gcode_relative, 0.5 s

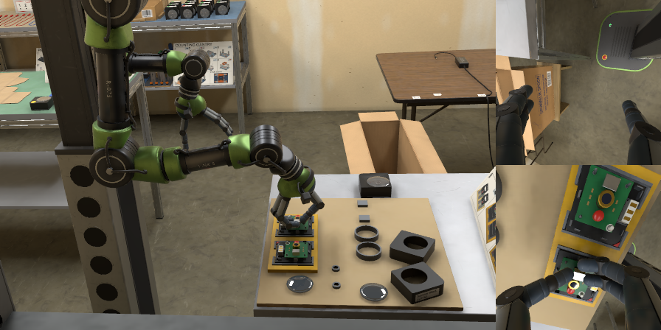R 424 -173 977, 0 -1 -100, -91 -41 1, 8, tips 0 -15 129, 12 8 130, -12 13 131. L 136 220 1031, 34 0 -94, -94 0 -34, 126, tips 0 75 145, 12 -74 147, -12 -74 147. Base. Camera 489 -1396 1762, -13 88 -45, 99 11 -6

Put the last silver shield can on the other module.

T1 G91 G1 X1.1 Y1.7 Z-1.1 A0.0 B0.0 C-0.5 S5.7
